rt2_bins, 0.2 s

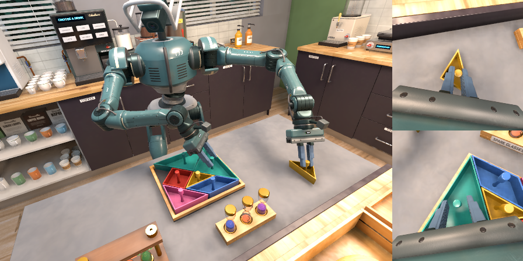R 526 96 56, 28 47 -83, 86 -51 0, 40. L 628 413 49, 54 -10 -84, -18 -98 0, 15. Base. Camera 1091 -29 561, -83 12 -54, 19 98 -8

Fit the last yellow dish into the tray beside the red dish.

0 129 127 137 128 128 128 162 127 124 138 128 128 128 255 128 128 128
